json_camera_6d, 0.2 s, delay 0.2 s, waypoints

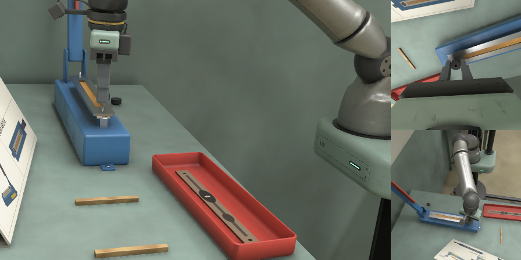R -168 -66 1129, -9 95 31, -10 -31 94, 23. Camera 422, 9 -95 -31
{"arm": {"position": [-0.168, -0.066, 1.129], "rotation": [-0.991, -0.056, -0.124, -0.101, -0.314, 0.944], "gripper": 0.023}}

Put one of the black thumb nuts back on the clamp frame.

{"arm": {"position": [-0.170, -0.055, 1.133], "rotation": [-0.990, -0.060, -0.124, -0.100, -0.313, 0.945], "gripper": 0.001}}
